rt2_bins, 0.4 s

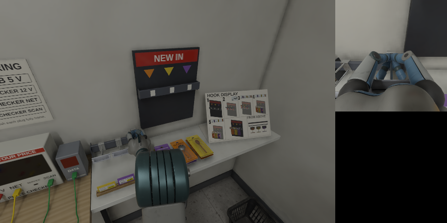R 627 343 127, 91 41 -7, 24 -67 -70, 0, tips 0 -8 157, 9 0 157, 0 10 158, -10 0 157. Base. Camera 31 164 608, 87 1 -50, 1 -100 0

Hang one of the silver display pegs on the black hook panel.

0 123 124 135 128 128 128 255 128 126 129 131 128 130 128 132 130 124 128 131 128 128 128
